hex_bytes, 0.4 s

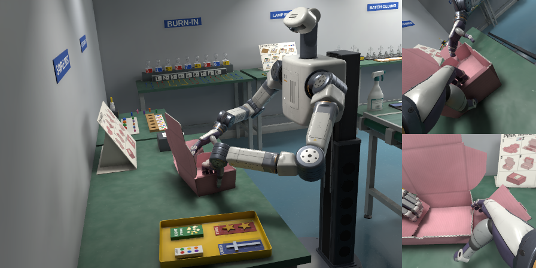R -17 675 1729, 1 74 -67, -100 -5 -7, 96, tips 15 -21 118, 21 115 119, 4 116 120, -12 116 117, -28 112 97. L 16 700 1502, -5 98 19, 23 20 -95, 37, tips 15 -21 124, 21 -72 125, 4 -73 125, -13 -73 121, -28 -75 109. Base. Camera 1544, -2 31 95, 100 7 0

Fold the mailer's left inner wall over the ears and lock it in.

8478267B884E8027D30008027697A87FF8B277480088878F7FF87F79A7F787378E800800800800800800A6B7FD7F2800800800800800800800800800800800800800800800800
